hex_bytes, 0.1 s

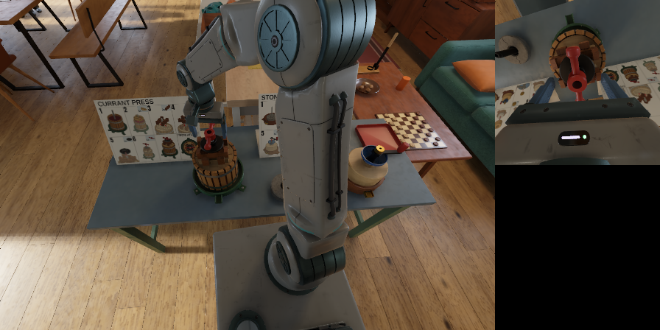R -128 512 463, 0 100 1, -100 0 6, 91. Base. Head -8 57. Camera 819, 0 84 55, 100 0 0

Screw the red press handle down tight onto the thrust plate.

7FF8047F9800800800000800800800800800
